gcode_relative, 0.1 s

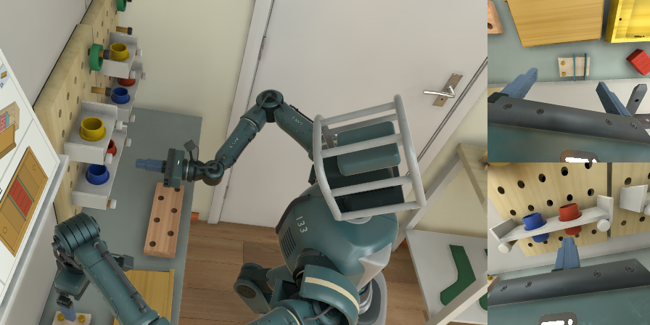R 585 -86 187, 96 27 0, 27 -96 0, 0. L 511 328 243, 0 0 -100, 0 100 0, 110. Base. Camera 228 693 1133, 6 -69 -72, -94 -28 18

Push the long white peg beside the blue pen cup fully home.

T1 G91 G1 X-4.8 Y21.3 Z-1.4 A0.0 B0.0 C0.0 S0.4
